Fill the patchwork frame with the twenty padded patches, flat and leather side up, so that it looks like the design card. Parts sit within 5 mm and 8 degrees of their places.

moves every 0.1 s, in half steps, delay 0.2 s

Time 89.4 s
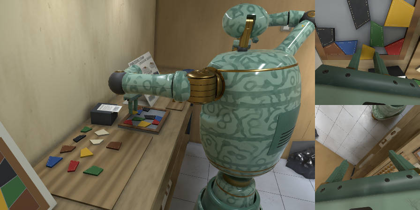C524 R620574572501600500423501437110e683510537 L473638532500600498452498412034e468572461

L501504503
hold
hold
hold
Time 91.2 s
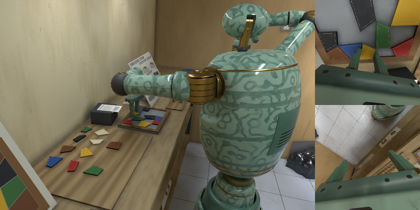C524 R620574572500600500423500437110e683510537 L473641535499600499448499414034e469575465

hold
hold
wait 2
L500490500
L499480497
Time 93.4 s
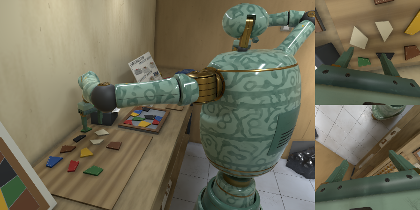C524 R620574572500600500423500437110e683510537 L429635479501600500439500421073e463570418

L465512477
L483510489
L493504496
hold
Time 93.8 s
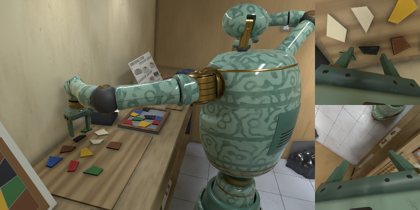C524 R620574572500600500423500437110e683510537 L419637471501600500438500422073e463572416

hold
L500500500500502500500
hold
L503498499500500500500
L503498499
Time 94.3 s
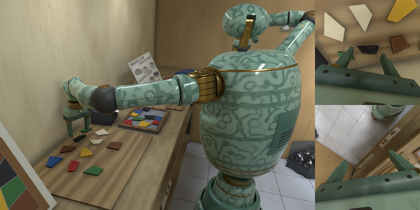C524 R620574572500600500423500437110e683510537 L418638471500600500437500422073e463572417

hold
L500502500
L500512500
L501524498500502500500
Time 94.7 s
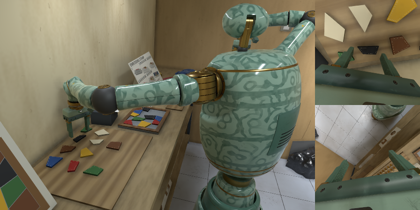C524 R620574572500600500423500437110e683510537 L418638471500600500437500422073e463572416

L501528498
L503524499
L503514499
L501506498500500500495
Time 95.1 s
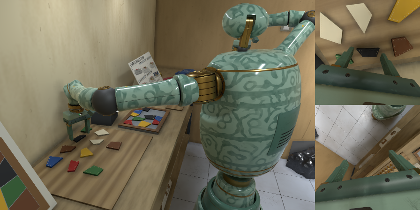C524 R620574572500600500423500437110e683510537 L418642471500600499437500423073e464574417

hold
L500498500500500500495
hold
L500498500502500501495
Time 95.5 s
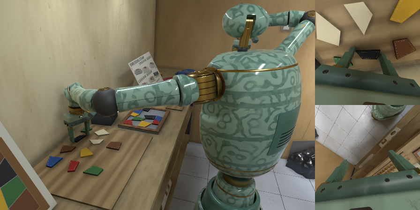C524 R620574572500600500423500437110e683510537 L418644471500600499437500423068e464574417

hold
hold
L500488500500500500495
L504478500500502500500
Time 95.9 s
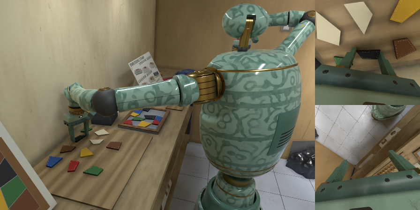C524 R620574572500600500423500437110e683510537 L418644471500600500437500423060e464574417

L520470506500516500500
L541468513498532499500
L568468525498554499500e502482483
L589474532500572500500
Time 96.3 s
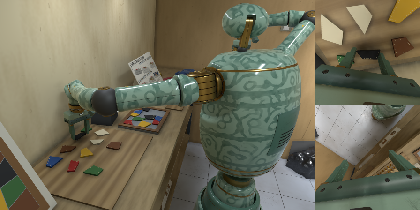C524 R620574572500600500423500437110e683510537 L420640471500600500433500425059e464573415

L603484537500586500500
L605492541498594499500
L600498547499596497500
L595500551499598497500
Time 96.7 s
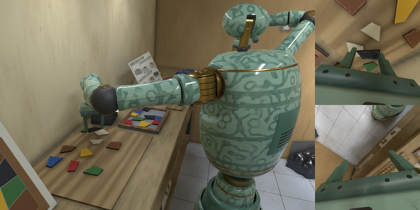C524 R620574572501600500423500437110e683510537 L437635478499600500406499465059e464571412

L585500553499598497500
L574500553500596500500
L560500557500596500500
L549498561500594500500
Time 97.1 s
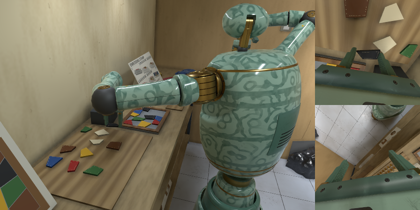C524 R620574572501600500423501437110e683510537 L456635488500600499406500533059e463573417

L538498564500594500500
L528500565500596500500e501512566
L518500569500594500500
L510500571502594501500
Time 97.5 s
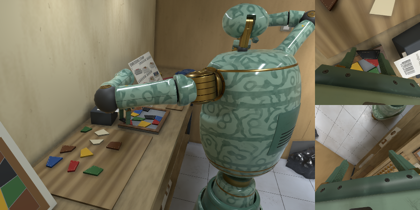C524 R620574572501600500423501437110e683510537 L466635500500600499449500586059e463576429

L503506565502588501500
L498512558502580501500
L497516548502562501500
L496518537502546501500
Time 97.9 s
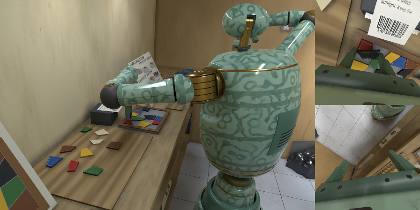C524 R620574572501600500423501437110e683510537 L469635515500600499514501599059e464580444

L498516521502528501500
L497512510502514501500
L498506504500506500500
L500502500500502500500
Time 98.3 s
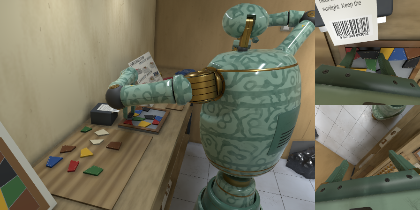C524 R620574572500600500423501437110e683510537 L468639523500600499548501588059e467584451

hold
hold
L500500500
L500504500
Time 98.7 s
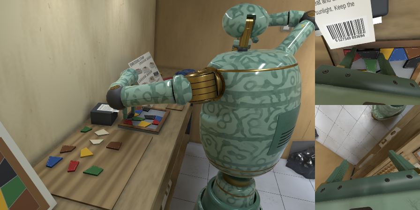C524 R620574572500600500423500437110e683510537 L468640524500600500551500586059e467584452

L501508498500502500500
L501510498
hold
L500502500500500500510
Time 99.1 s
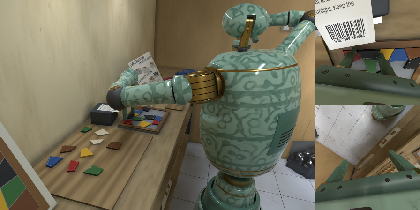C524 R620574572500600500423500437110e683510537 L468641523500600500551501586059e467585452

L500500500500500500508
hold
hold
hold
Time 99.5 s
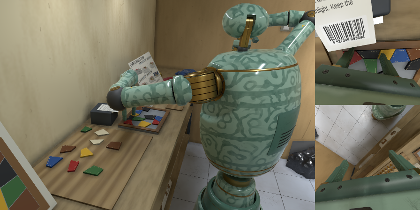C524 R620574572500600500423500437110e683510537 L468642523500600499551501586067e467585452

hold
L500488500
L500478496
L492472477500498500500
L482472454500494500500
L467474426500490500500
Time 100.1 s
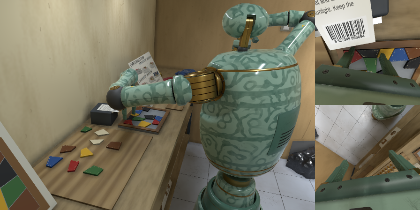C524 R620574572500600500423500437110e683510537 L468640523500600500551500586067e467584452

L457478402500488500500
L452486383498488499500
L448494372498486499504
L448498370498486499500
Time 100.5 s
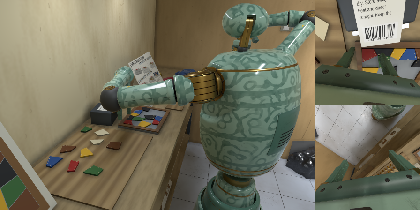C524 R620574572500600500423500437110e683510537 L462635509499600500546500589067e464581437

L446500369498486499500
L444500368498486499500
L445500370500484500500
L445500370500484500500
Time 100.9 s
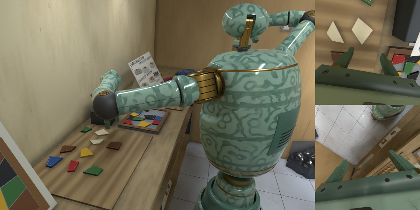C524 R620574572500600500423500437110e683510537 L451634483500600500537500593071e465576413

L446500369500486500500
L446500369498486499500
L448500372497486501500
L451504380499486502500
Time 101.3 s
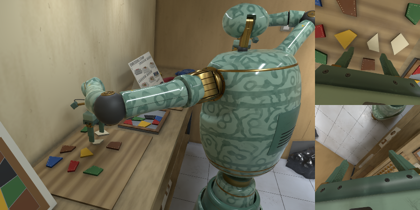C524 R620574572500600500423500437110e683510537 L440634456500600500527500596071e472568392

L456508392500488500500
L466512416500490500500
L474514438500492500500
L484512462
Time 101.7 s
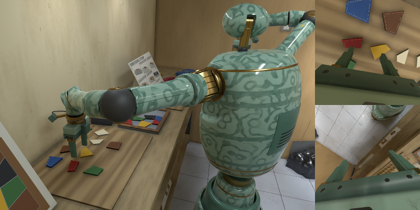C524 R620574572500600500423500437110e683510537 L430635431500600500517500599071e479561382

L491508479
L498504492
hold
hold
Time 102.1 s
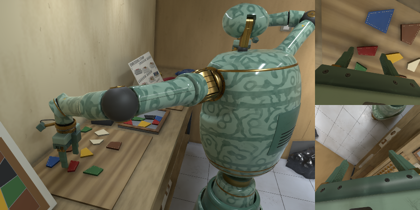C524 R620574572500600500423500437110e683510537 L426637422500600500514500599071e480560381

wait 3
L502500501
hold
L502500501
hold
L500500500
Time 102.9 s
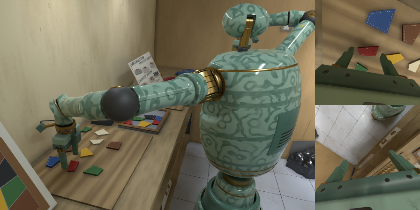C524 R620574572500600500423500437110e683510537 L426638422500600500514500599071e480559381

L500502500
L500512500
L500524500
L500528500
L501522498
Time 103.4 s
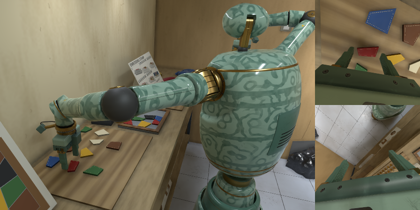C524 R620574572500600500423500437110e683510537 L426639422500600500514500599071e480560381

L501514498
L500506500499498502495
hold
L500500500500500500495
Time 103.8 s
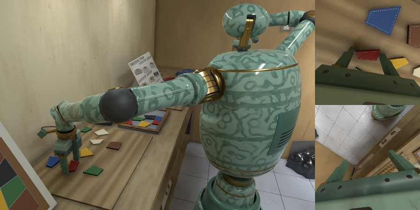C524 R620574572500600500423500437110e683510537 L426644422500600500514500599071e479561382

hold
L501498498500500500495
hold
hold
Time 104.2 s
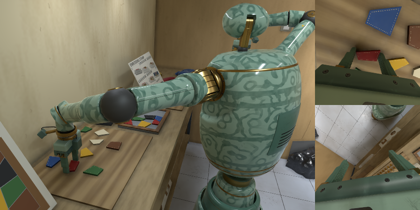C524 R620574572500600500423500437110e683510537 L426644422500600500513500599060e479561382

L500490500500500500495
L503478504
L510468519500502500500
L521466541500504500500
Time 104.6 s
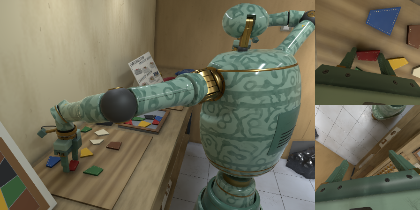C524 R620574572500600500423500437110e683510537 L426643422500600500513500599059e479561382

L535470571500506500500
L546478593500508500500
L553486608498510499500
L557492617501510498500
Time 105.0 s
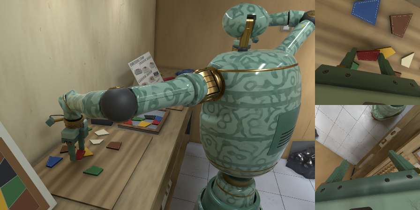C524 R620574572501600500423501437110e683510537 L431636432499600499516501599059e479560382

L560496621501510498500
L562498622501510498500e462538566
L560500621500510500500
L558498620500510500500
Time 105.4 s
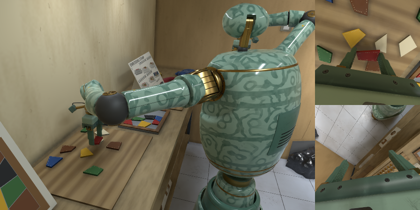C524 R620574572501600500423501437110e683510537 L443635457500600499523501597059e473567391

L561500619501510498500
L560500621503510499500
L562500622502510501500
L562498622500510500500
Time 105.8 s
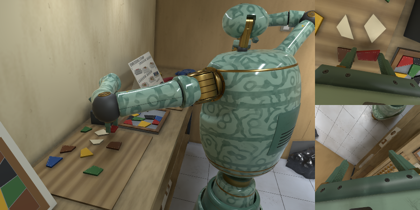C524 R620574572501600500423501437110e683510537 L455635482500600499530501595059e466575409

L561498619500510500500
L559498618502510501500
L560500621502510501500
L560502621503510499500
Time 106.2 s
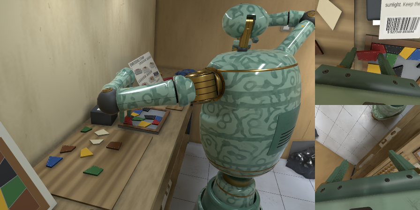C524 R620574572501600500423501437110e683510537 L467635507500600498537501593059e463581433

L555506609502510501500
L550512597502510501500
L540516578
L529520556503504499500
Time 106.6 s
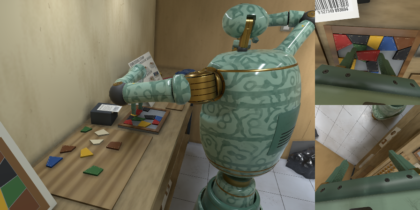C524 R620574572501600500423501437110e683510537 L479636531500600498544502590059e469583458

L516518534
L508512518502502501500
hold
L500502500
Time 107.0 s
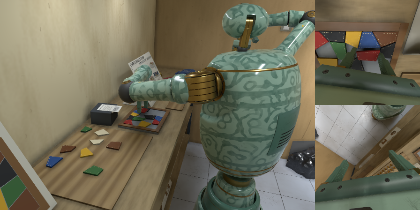C524 R620574572501600500423501437110e683510537 L484640542500600499546501589059e475585471

hold
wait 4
L499498497
hold
hold
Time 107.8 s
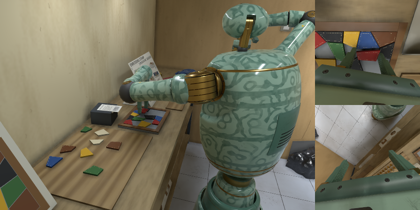C524 R620574572500600500423500437110e683510537 L485640543499600499547501588059e476586472

hold
L498502499
L497506501500502500500
L497508501
L500508500
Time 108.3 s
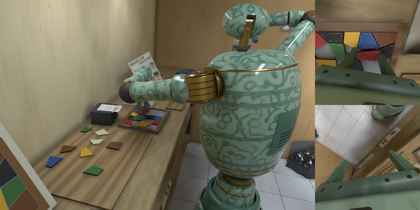C524 R620574572500600500423500437110e683510537 L484640542499600499547501588059e476586472

hold
L501502498500500500510
L500500500500500500508
hold
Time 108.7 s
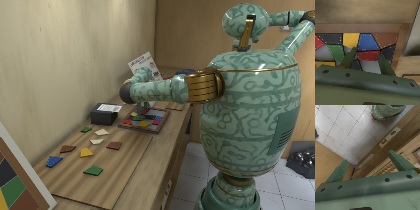C524 R620574572500600500423500437110e683510537 L484642543499600499547501588064e476587472

hold
hold
hold
hold
hold
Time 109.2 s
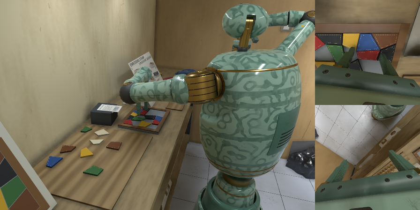C524 R620574572500600500423500437110e683510537 L484642543499600499547501588067e476587472

hold
L501490498
L500478496
L490472481500496500500
L476472460500490500500
L461474434500482500500
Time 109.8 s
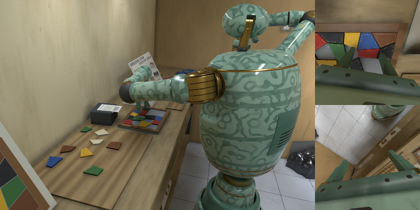C524 R620574572500600500423500437110e683510537 L484639542499600499547501588067e476586471

L447478413500478500500
L441486395498474499500
L435494388498472499495
L433498384498470499500
